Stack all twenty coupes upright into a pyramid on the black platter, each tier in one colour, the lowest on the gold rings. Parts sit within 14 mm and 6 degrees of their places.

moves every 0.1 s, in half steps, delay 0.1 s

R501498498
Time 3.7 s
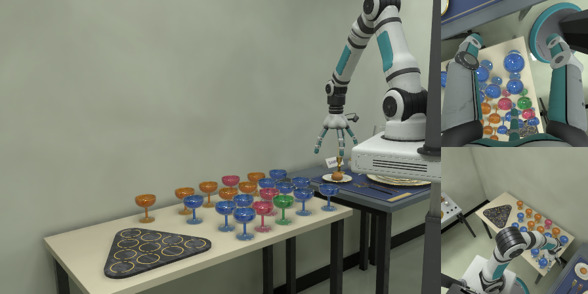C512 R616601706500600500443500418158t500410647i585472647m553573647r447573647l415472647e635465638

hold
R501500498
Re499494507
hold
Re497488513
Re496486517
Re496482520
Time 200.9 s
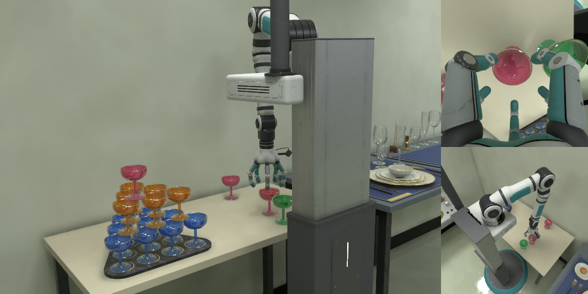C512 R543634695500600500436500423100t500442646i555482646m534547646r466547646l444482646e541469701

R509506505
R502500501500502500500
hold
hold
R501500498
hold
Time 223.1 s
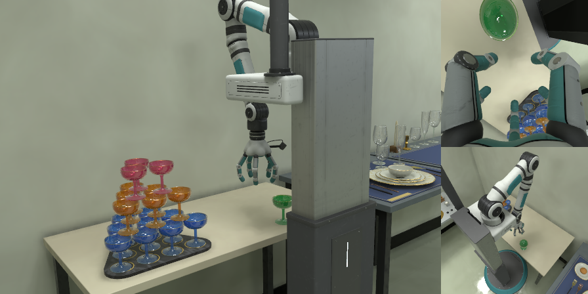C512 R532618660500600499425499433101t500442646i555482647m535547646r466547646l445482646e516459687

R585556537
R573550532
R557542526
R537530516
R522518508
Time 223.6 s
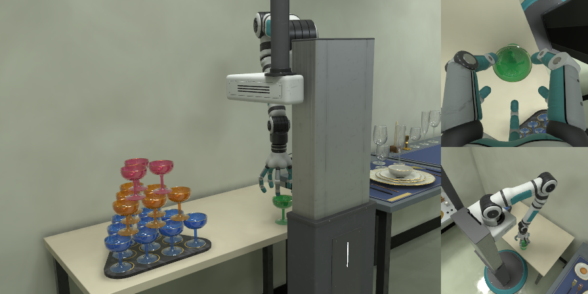C512 R554633669500600500426500433101t500442646i555482647m535547646r466547646l445482646e551476704

hold
R503502500
hold
hold
hold
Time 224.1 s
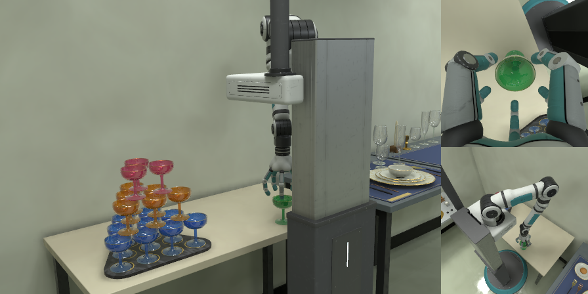C512 R555635670500600500426500433101t500442646i555482647m535547646r466547646l445482646e552477704

hold
R500498497
hold
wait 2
R501524496t500503500i497501500m498497500r502497500l503501500
R501546496t500506500i492503500m494493500r505493500l508503500
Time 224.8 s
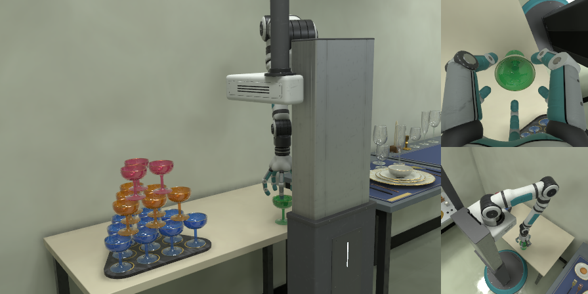C512 R555635670500600500426500433101t500442646i555482647m535547646r466547646l445482646e552477704

R501550496t500503500i497501500m498498500r501497500l503501500
R501538498t500504500i494502500m496495500r503495500l506502500
R501520498t500499500i501499500m501501500r499501500l498500500
hold
Rt500499500
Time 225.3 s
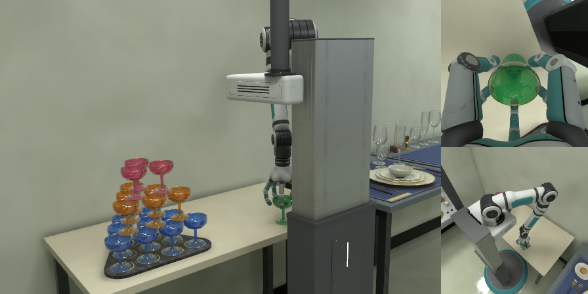C512 R555645670500600500426500433090t500446646i550484647m531542646r469542647l450484646e552487705

Rt500502500i498501500m499498500r501498500l502500500
Rt500505500i495502500m497496500r503496500l505501500
hold
Rt500505500i495502500m497496500r503496500l505502500
Rt500505500m498497500r503497500l504502500
Rt500505499i492502499m496494499r505494499l507502499
Rt500510498i484505496m491488497r510487496l514504497
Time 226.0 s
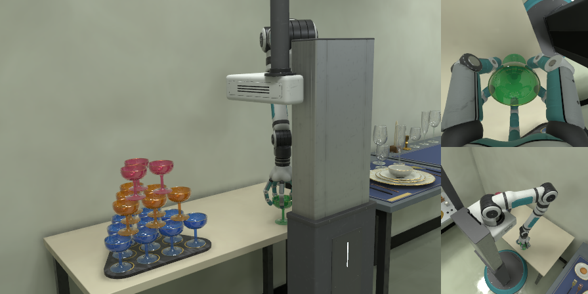C512 R555645670500600500426500433082t500451647i546485647m528539646r471540647l454485646e552487705

Rt500515496i477507493m487482494r514481493l521506494
Rt500515496
R501486498
R501472498
R498456499
R491444498
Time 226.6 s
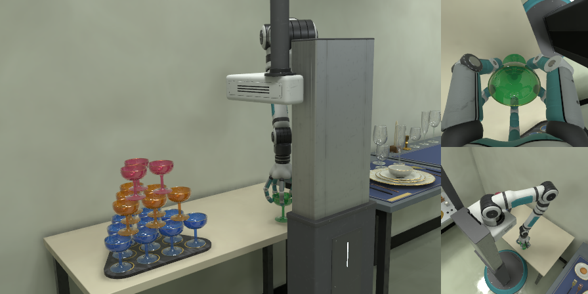C512 R555640669500600500425500433078t500452646i545486646m527537646r472538646l456485646e552482705

R473432495
R454424489
R437420485
R426418481
R418422479
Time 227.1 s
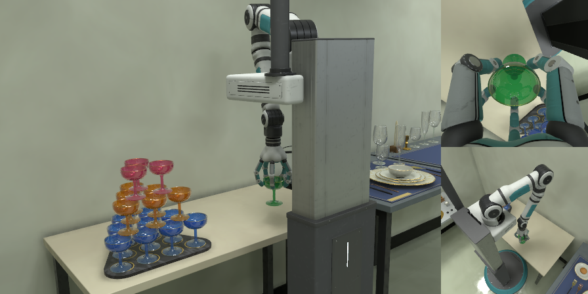C512 R542621667501600500425501433078t500452646i545486646m527537646r472538646l456485646e531461696

R413428478
R411434478
R409438477
R409438474
R410436472
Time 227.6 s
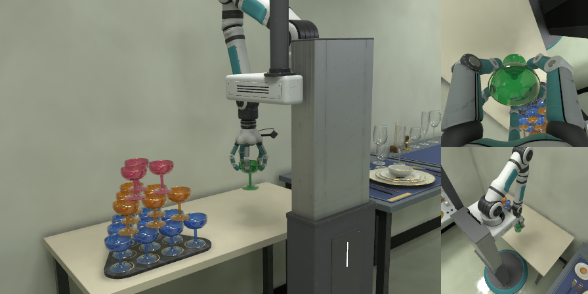C512 R520605661501600500425501433078t500452646i545486646m527537646r472538646l456485646e512443675

R414434468
R417434468
R418432466i478505493r513483494
R420430465
R418430460
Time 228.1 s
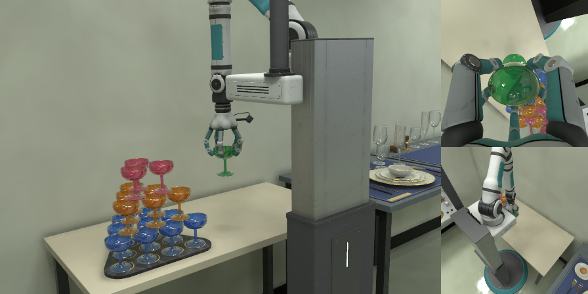C512 R494586651501600500426500433078t500452646i545485646m527537646r472538646l456485646e509422643

R419432456
R419434453
R419436453
R419436453
R420438452
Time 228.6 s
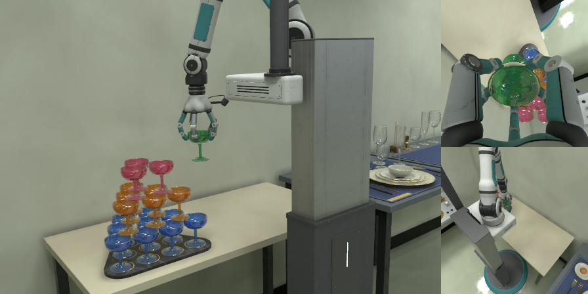C512 R472568639501600500425501433078t500452646i545485646m527537646r472538646l456485646e516414628

R419438450
R419440450
R414446449
R413458448
R410478445
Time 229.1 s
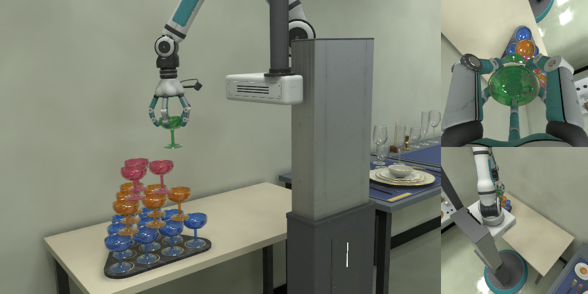C512 R452555626501600500425501433078t500452646i545485646m527537646r472538646l456485646e516413621

R411496447
R425514456
R442522466
R465522480
R482516490
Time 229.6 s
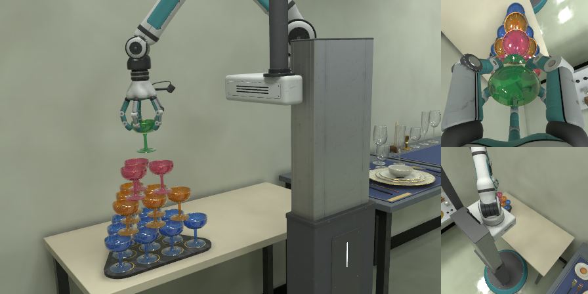C512 R431558614501600500426501433078t500452646i545485646m527537646r472538646l456485646e503423616

R495508496m487485494l519507494
hold
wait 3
R504496501
hold
hold
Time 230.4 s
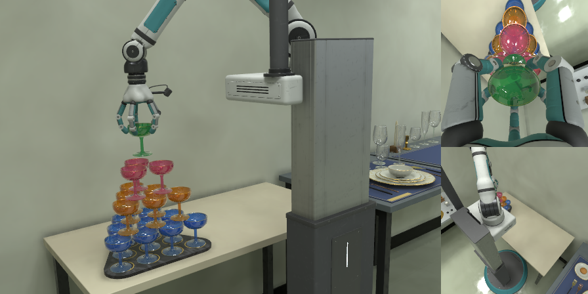C512 R430559614500600500426500433078t500452646i545486646m527537646r472538646l456486646e502424616

hold
R504514498
R505532497
R505536497
R504526498
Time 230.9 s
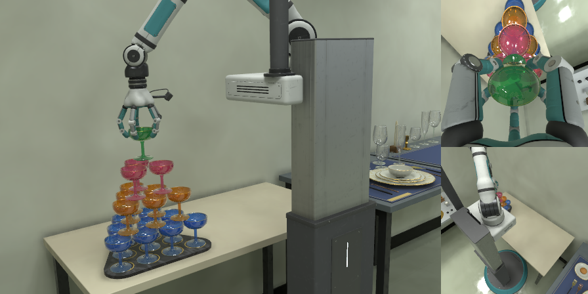C512 R430564613501600500426500433078t500452646i545486646m527537646r472538646l456486646e500425615

R504516501
R504508501t500511497i483503496m491488496r510487496l515505496
Rt500504499i494501499m497496499r504496499l505502499
Rt500499500i501500500m500501500r500501500l499500500
hold
Rt500499500m500501500r499500500
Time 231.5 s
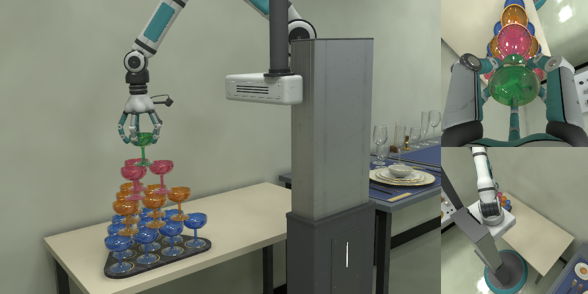C512 R430567613500600500426500433082t500450646i547485646m528539646r471540646l454485646e497427615

Ri500499500r499500500l499500500
R503498500t500497500i502499500m501502500r498502500l497499500
Rt500496500i503499500m502503500r498503500l497499500
Rt500497500i503499500m502502500
Rt500499500m502502500l498499500
R503496500
R503486500
R504472498t500499500i502499500m502502500r499502500l497499500
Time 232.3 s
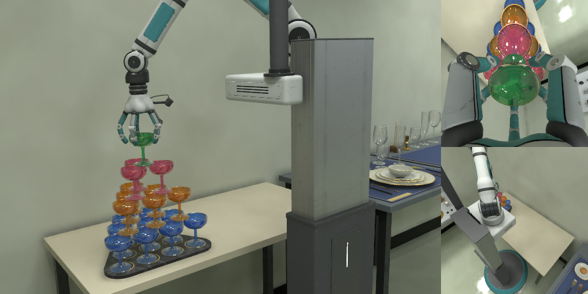C512 R430567613500600500426500433089t500447646i550484646m531542646r469542646l450484646e497427615

R507456501t500495500i506498500m504505500r497505500l494498500
R513446503t500492500i509497500m505508500r495507500l491497500
R534448513t500489500i511497500m506509500r494509500l490497500
R558458521t500489500i511496500m507510500r493510500l489497500
R585470534t500489500i511496500m507510500r493510500l489497500
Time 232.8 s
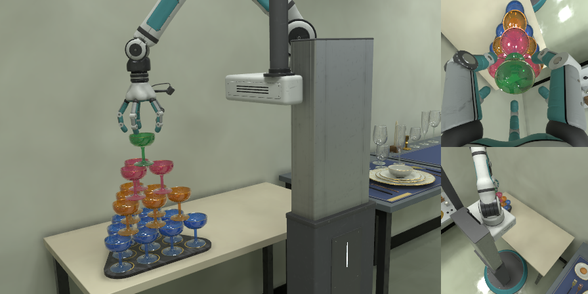C512 R433557614500600500426500433105t500439646i558481647m535549646r464549646l442481646e505421616

R601478540t500489500i511496500m507510500r493510500l489496500
R608486541t500488500i511496500m507509500r493509500l489496500
R603492539t500487500i511497500m507509500r493509500l489496500
R589498535t500488500i511497500m507509500r493509500l489496500
R573500529t500491501i511497500m507509500r494509500l489497500
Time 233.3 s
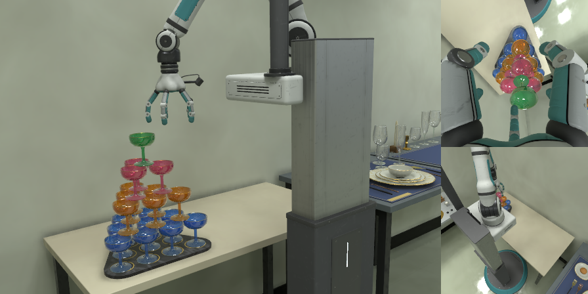C512 R458552625500600500425500433142t500420646i575476647m546563646r454563647l426476647e522410620

R552500519t500496501
R532498512t500497500r498503500l496499500
R516498506500500500500
hold
hold
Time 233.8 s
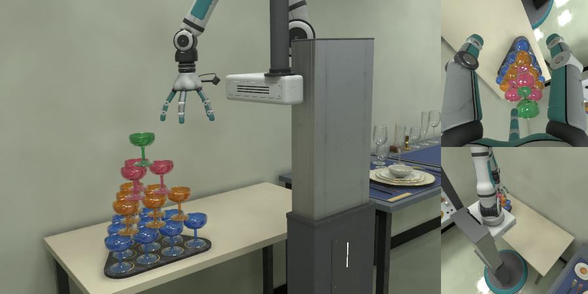C512 R469552629500600500426500433158t500410647i586472647m553573646r447573646l414472646e530407621

hold
hold
hold
hold
hold
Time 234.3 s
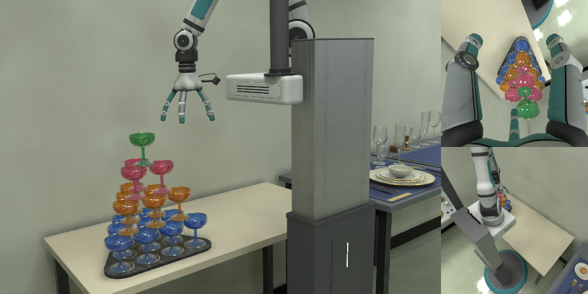C512 R470552629500600500425500433158t500410647i586472647m553572646r447573646l414472646e530407621

hold
hold
hold
hold
hold
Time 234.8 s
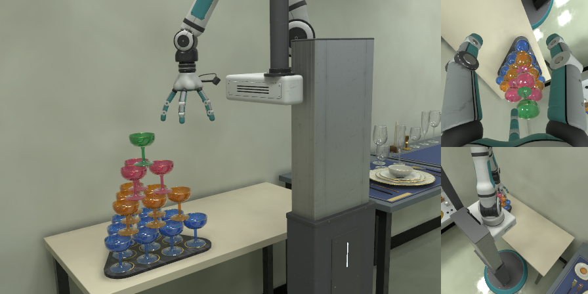C512 R470552629500600500425500433158t500410647i586472647m553572646r447573646l414472646e530407621

done
